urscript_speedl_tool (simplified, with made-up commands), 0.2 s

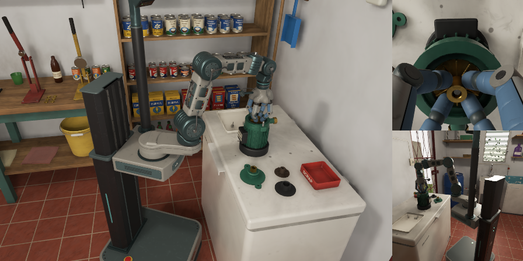R 305 734 1259, -1 100 0, 57 0 82, 22, tips 0 -22 157, 20 0 158, 0 20 157, -21 0 158. Base. Camera 927, 0 54 84, 100 -1 0

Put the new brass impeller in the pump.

speedl(in_tool([0.000, 0.001, -0.035, 0.00, 0.00, 0.00]), a=5)
rq_move(190)
set_thumb([0.000, -0.061, 0.002])
set_index([0.066, 0.000, -0.003])
set_middle([0.000, 0.059, 0.002])
set_ring([-0.060, 0.000, -0.003])
set_base([0.000, 0.000, 0.00])
